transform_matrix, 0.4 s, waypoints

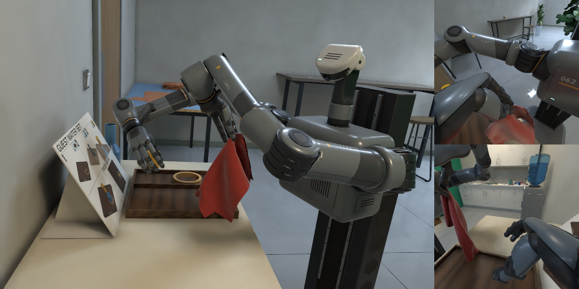R 475 -314 164, -52 31 -80, 41 91 9, 73, tips 16 2 123, 28 91 124, 6 91 125, -17 91 121. L 296 -172 283, -36 34 -87, 59 80 7, 0, tips 16 -38 124, 24 -50 125, 6 -49 125, -13 -48 121. Base. Camera 850 666 543, -49 -82 -28, -87 49 9
right matrix: -0.752 0.410 -0.516 0.475 0.282 0.908 0.311 -0.314 0.596 0.088 -0.798 0.164; gripper: 0.073; thumb: 0.016 0.002 0.123; index: 0.028 0.091 0.124; middle: 0.006 0.091 0.125; ring: -0.017 0.091 0.121
left matrix: -0.723 0.589 -0.360 0.296 0.485 0.805 0.342 -0.172 0.492 0.073 -0.868 0.283; gripper: 0.000; thumb: 0.016 -0.038 0.124; index: 0.024 -0.050 0.125; middle: 0.006 -0.049 0.125; ring: -0.013 -0.048 0.121
base: 0.000 0.000 0.000

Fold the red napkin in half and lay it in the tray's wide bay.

right matrix: -0.560 0.427 -0.710 0.480 0.229 0.904 0.362 -0.232 0.796 0.040 -0.604 0.164; index: 0.027 0.091 0.124
left matrix: -0.639 0.634 -0.436 0.310 0.497 0.773 0.394 -0.114 0.587 0.035 -0.809 0.317; thumb: 0.023 -0.077 0.102; index: 0.022 -0.026 0.112; middle: 0.006 -0.036 0.117; ring: -0.012 -0.049 0.121
